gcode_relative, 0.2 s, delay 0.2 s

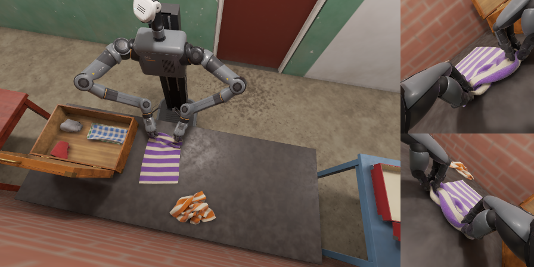R 450 -32 796, 17 10 -98, 95 26 20, 0, tips 16 37 124, 24 53 126, 6 54 126, -13 48 121. L 466 118 795, 24 -11 -96, -95 20 -26, 1, tips 16 -35 123, 24 -51 125, 6 -54 125, -13 -48 121. Base. Camera 930 287 1999, -39 -1 -92, -9 100 3

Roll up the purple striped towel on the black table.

T1 G91 G1 X11.3 Y-0.8 Z6.7 A-0.6 B7.4 C0.5 S0.0
T2 G91 G1 X7.3 Y2.8 Z6.3 A-0.6 B7.8 C-0.1 S0.0
